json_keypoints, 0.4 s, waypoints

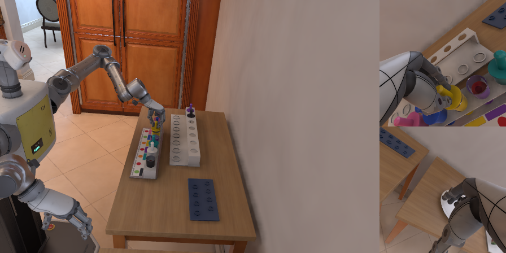R 407 -387 226, 0 0 -100, 100 0 0, 104, tips 9 -10 133, 25 112 135, 7 113 135, -11 113 131. L 542 371 136, 1 0 -100, -100 -7 -1, 7, tips 16 -35 134, 26 -60 135, 7 -58 135, -11 -47 60. Base. Camera 728 -884 908, 0 86 -52, 99 6 10
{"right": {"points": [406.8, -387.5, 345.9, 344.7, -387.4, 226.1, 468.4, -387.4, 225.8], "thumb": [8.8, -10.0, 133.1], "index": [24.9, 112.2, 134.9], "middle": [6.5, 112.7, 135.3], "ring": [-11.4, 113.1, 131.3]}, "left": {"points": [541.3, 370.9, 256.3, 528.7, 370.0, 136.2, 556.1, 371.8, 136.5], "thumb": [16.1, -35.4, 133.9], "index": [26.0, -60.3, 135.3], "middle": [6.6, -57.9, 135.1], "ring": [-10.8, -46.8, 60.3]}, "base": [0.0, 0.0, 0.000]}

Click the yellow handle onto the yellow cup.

{"right": {"points": [406.7, -387.8, 345.9, 344.5, -387.5, 226.1, 468.2, -387.4, 225.8]}, "left": {"points": [541.1, 371.4, 244.9, 532.2, 370.7, 124.9, 552.2, 372.0, 125.0], "thumb": [16.1, -44.6, 130.9], "index": [24.8, -55.4, 133.6], "middle": [6.0, -53.5, 133.1], "ring": [-10.7, -46.1, 60.7]}, "base": [0.0, -0.1, 0.000]}
